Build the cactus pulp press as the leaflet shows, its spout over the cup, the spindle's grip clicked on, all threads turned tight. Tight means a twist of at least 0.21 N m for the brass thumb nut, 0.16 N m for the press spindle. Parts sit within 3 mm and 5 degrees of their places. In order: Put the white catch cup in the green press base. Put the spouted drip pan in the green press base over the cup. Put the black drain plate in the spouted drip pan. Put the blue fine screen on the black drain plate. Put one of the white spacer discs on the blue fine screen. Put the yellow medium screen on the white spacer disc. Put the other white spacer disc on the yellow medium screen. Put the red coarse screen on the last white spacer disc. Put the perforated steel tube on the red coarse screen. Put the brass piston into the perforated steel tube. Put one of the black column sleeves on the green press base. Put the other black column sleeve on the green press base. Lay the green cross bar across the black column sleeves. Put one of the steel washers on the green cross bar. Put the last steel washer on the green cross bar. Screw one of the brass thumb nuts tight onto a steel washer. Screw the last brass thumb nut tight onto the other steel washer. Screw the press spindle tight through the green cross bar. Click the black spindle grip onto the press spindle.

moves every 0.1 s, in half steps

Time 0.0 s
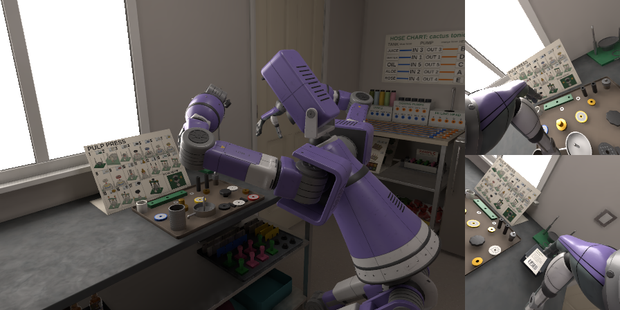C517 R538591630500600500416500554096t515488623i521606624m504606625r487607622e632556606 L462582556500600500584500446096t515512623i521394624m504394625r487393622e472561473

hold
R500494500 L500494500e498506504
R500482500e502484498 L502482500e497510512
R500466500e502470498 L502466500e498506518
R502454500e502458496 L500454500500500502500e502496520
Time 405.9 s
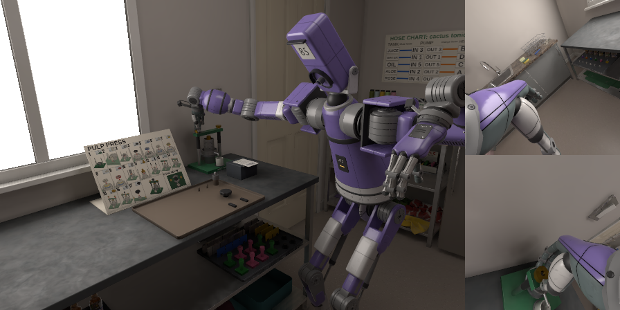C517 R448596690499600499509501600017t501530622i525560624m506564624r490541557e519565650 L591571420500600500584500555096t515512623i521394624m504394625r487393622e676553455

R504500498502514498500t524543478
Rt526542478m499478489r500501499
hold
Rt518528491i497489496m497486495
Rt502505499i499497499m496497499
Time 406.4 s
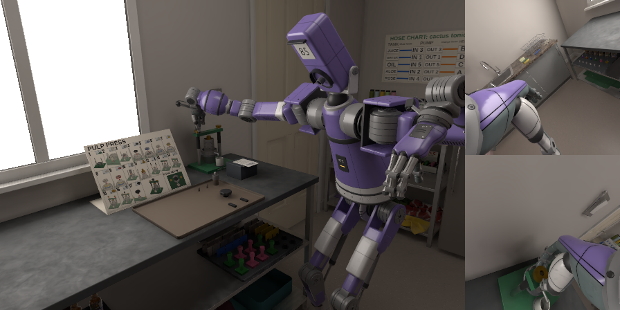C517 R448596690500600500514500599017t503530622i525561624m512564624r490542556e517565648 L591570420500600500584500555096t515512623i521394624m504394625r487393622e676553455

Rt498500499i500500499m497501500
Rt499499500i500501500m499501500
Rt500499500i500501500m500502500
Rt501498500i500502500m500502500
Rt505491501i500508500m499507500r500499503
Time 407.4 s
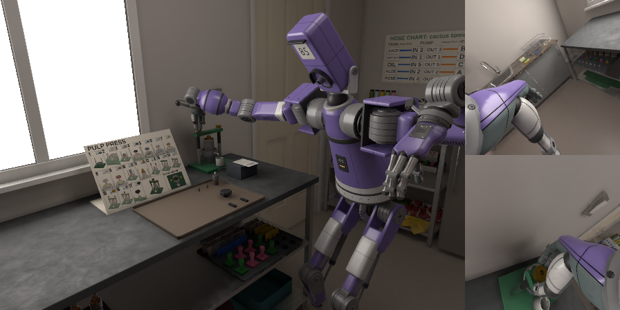C517 R448594690500600500515500599039t513520624i524575625m507574625r490540565e516565647 L591571420500600500584500555096t515512623i521394624m504394625r487393622e676553455

R510460497500496500500i500498500m500499500r500500502
R527462487500488500500i500499500
R546468481500482500500t501497500i500503500m500504500
R555480472500476502500e605414582
R559492464500472500500e609380563
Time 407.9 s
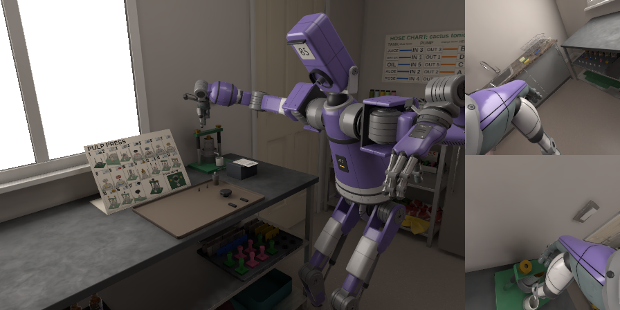C517 R458587685499600502500498600044t515518624i524576625m507577625r490540566e530555659 L591570420500600500584500555096t515512623i521394624m504394625r487393622e676553455

R566504455498472498500
R565512449496468498500
R556522442496466498500
R544530435496464498500
R527540427498462498500
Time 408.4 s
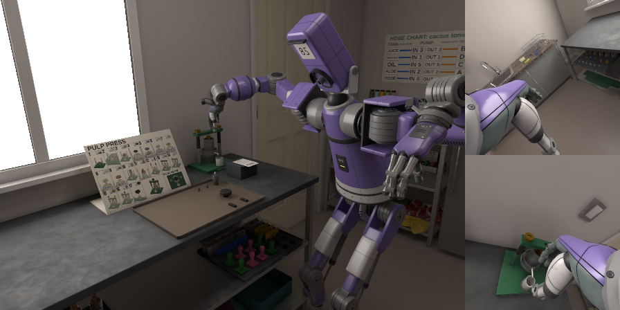C517 R472592670499600501470499595045t515517624i524577625m507577625r490540566e552535666 L591571420500600500584500555096t515512623i521394624m504394625r487393622e676553455

R512544422498464498500
R504548421498464498500
R502550419498462498500
R504548421498464500500
R504550419498464500500
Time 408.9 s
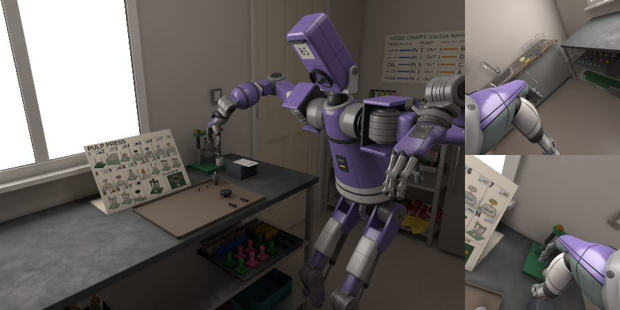C517 R473603651500600500443500582045t515517624i524577625m507577625r490540566e552536666 L591571420500600500584500555096t515512623i521394624m504394625r487393622e676553455

R502548419500464500500
R502548419500464500500
R502548425498466500500
R501546434498468500500
R501544450500476500500
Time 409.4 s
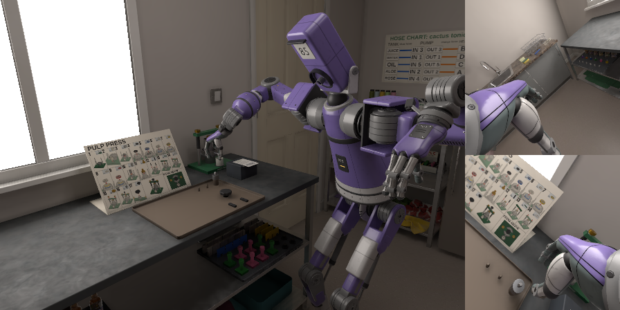C517 R474617630500600500418500558045t515517624i524577625m507577625r490540566e545541665 L591571420500600500584500555096t515512623i521394624m504394625r487393622e676553455

R503546468500486500500
R500540484500494500500
R499526494
R500514500500498500500
hold
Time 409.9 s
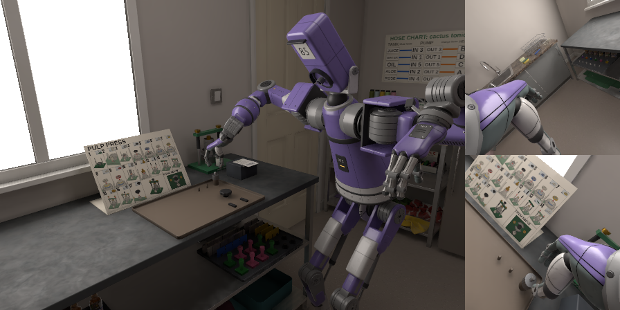C517 R474624626500600500416500554045t515517624i524577625m507577625r490540566e541545664 L591571420500600500584500555096t515512623i521394624m504394625r487393622e676553455

hold
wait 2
R500516500
R502532500
R502544500
R500546500
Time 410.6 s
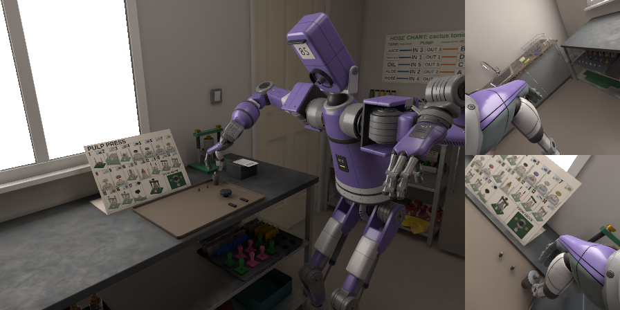C517 R474630626500600500416500554045t515517624i524577625m507577625r490540566e540547664 L591571420500600500584500555096t515512623i521394624m504394625r487393622e676553455

R500540500
R500534500
R500522500
R500514500
hold
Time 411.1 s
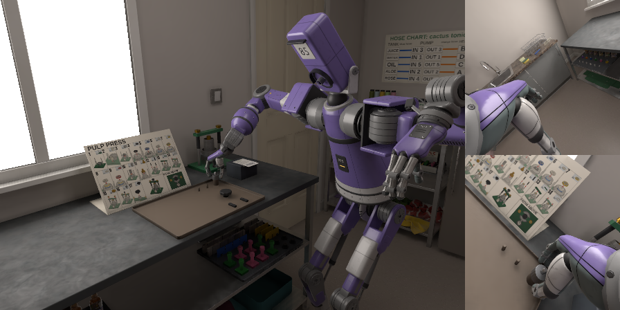C517 R474637626500600500416500554045t515517624i524577625m507577625r490540566e537551663 L591571420500600500584500555096t515512623i521394624m504394625r487393622e676553455

R500502500
hold
hold
Rt500505500i500495500m500495500
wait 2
Rt500504500i500495500m500495500
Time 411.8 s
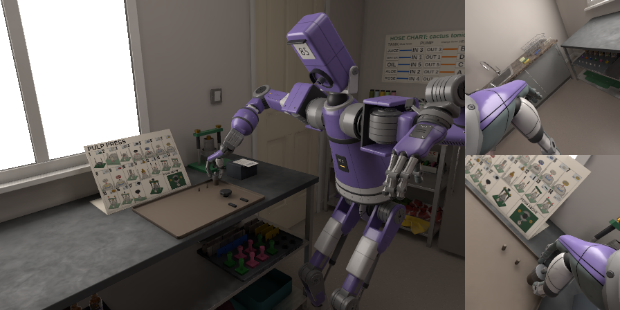C517 R474638626500600500416500554036t515521624i524572625m507573625r490540566e537551663 L591571420500600500584500555096t515512623i521394624m504394625r487393622e676553455

Ri500495500m500495500
Rt500503500
Rt500503500i500495500m500495500
Rt500503500i500495500m500495500
Rt500499500i500501500m500498500
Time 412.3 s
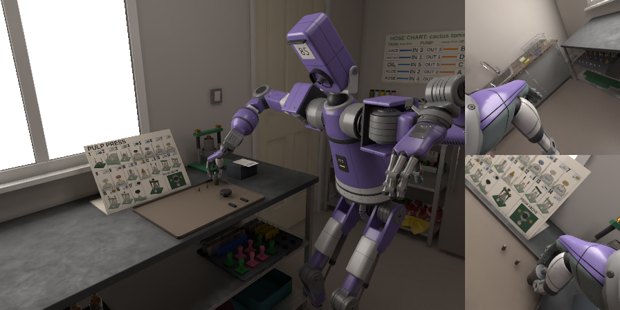C517 R474638626500600500416500554027t515524624i524566626m507566626r490540566e537551663 L591571420500600500584500555096t515512623i521394624m504394625r487393622e676553455

Rt500506499i499498499m499498499
Rt501513497i499495498m499496498r500500497
Rt501515496i499493498m499495497
Rt501511498i500495499m500496499
Rt501511498i499493499m500495499r500500497
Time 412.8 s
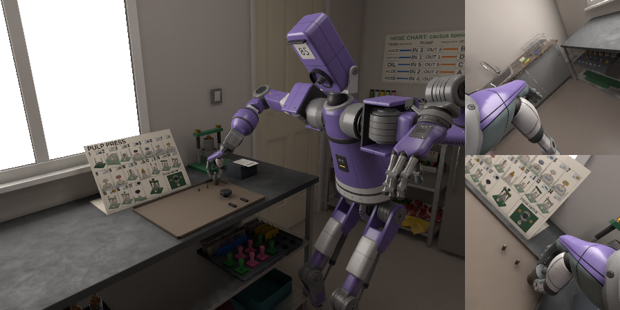C517 R474638626500600500416500554025t515526624i524566625m506566625r490540563e537551663 L591571420500600500584500555096t515512623i521394624m504394625r487393622e676553455

hold
Rt501512497m500494498r500500497
Ri499493498r500500497
R500492500t501513497
R500476500r500501497
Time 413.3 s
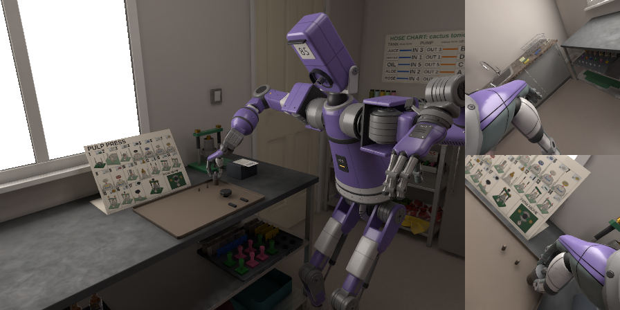C517 R474637626500600500416500554025t515526624i524566625m506566625r490541559e537551663 L591571420500600500584500555096t515512623i521394624m504394625r487393622e676553455

R500460500t501514496i499493498m500493497
R500450502i499492498
R500444500t501516496r500501499
R500446500e521482508
R500454500r499501499
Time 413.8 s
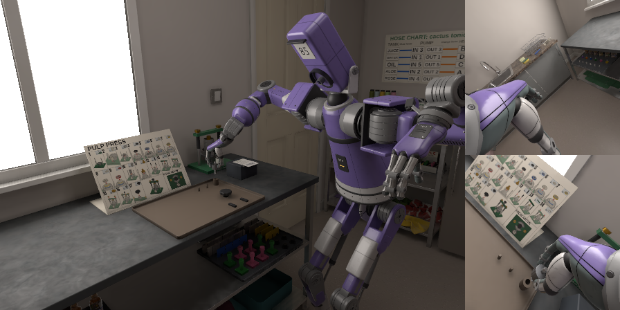C517 R474623627500600500416499554025t515526624i524566625m506566625r490542556e541545664 L591570420500600500584500555096t515512623i521394624m504394625r487393622e676553455

R500468500
R500484500
hold
hold
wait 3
R498478504
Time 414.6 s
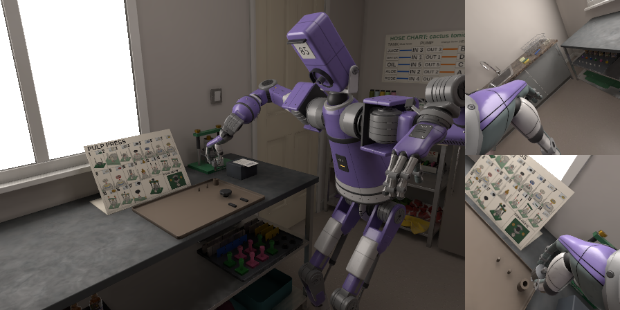C517 R474621627500600500416500554025t515526624i524566625m506566625r489543556e543544665 L591571420500600500584500555096t515512623i521394624m504394625r487393622e676553455

R497456514498496500500
R496442539498488500500
R491440565500482500500
R489448584500476498500
R486452596500472500500
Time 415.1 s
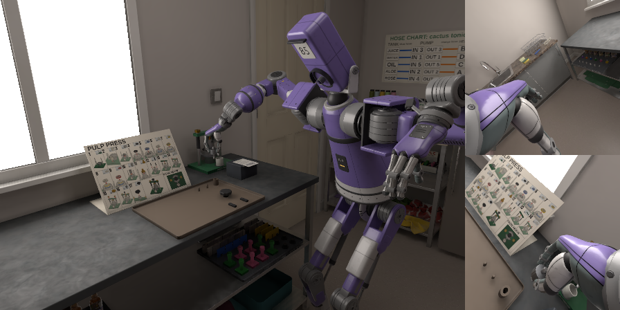C517 R472608639501600500410501543025t515526624i524566625m506566625r489543556e555533666 L591571420500600500584500555096t515512623i521394624m504394625r487393622e676553455

R484454600500470500500e554468498
R484454600500470500500e540484500
R484452602500470502500e530500503
R484452602500470502500e521520510
R486456602502470500500
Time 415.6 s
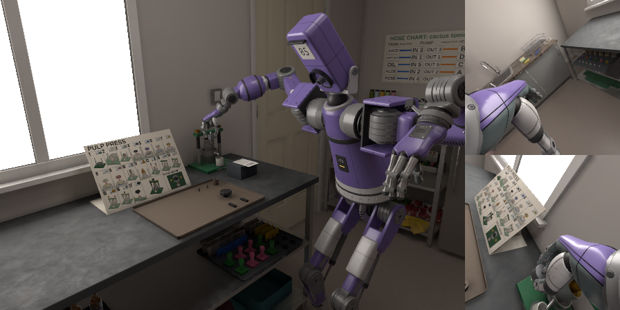C517 R468595666500600499401500517025t515526624i524566625m506566625r489543556e565530667 L591571420500600500584500555096t515512623i521394624m504394625r487393622e676553455

R486456600502470500500
R484456600502470500500
R484454596500470500500
R487458592502472500500
R488464582502476502500
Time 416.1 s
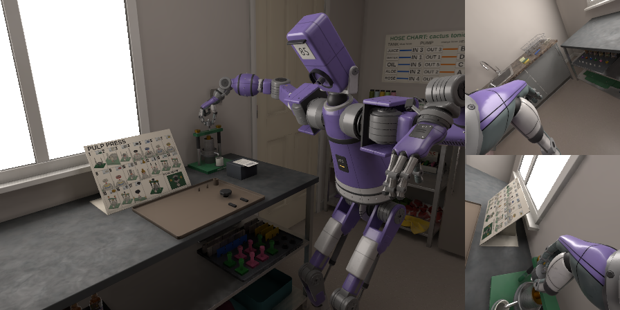C517 R464584691500600499400500491025t515526624i524566625m506566625r489543556e555543668 L591570420500600500584500555096t515512623i521394624m504394625r487393622e676553455

R491484567502480502500
R493508549502486500500
R497522530502492498500
R499522512
R500510504
